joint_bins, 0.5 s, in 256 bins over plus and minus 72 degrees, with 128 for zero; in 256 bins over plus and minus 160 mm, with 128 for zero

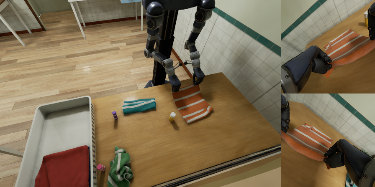R joints -38 -3 26 105 2 -53 6, 481 -112 897, 19 12 -97, 97 11 21, 1, tips 15 35 125, 22 51 126, 3 51 126, -13 47 122, -28 49 109. L joints 25 -5 -51 105 -26 -58 37, 461 70 898, 21 -8 -97, -97 -11 -20, 0, tips 14 -37 125, 21 -52 126, 1 -50 126, -12 -47 122, -28 -48 109. Torso joints 670. Base. Camera 1041 -567 1733, -58 14 -80, 26 97 -1

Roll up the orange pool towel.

128 131 125 145 121 118 134 0 128 128 128 128 128 128 128 128 128 128 128 128 128 128 128 126 132 129 145 132 119 120 0 128 128 128 128 128 128 128 128 128 128 128 128 128 128 128 128 128 128 128
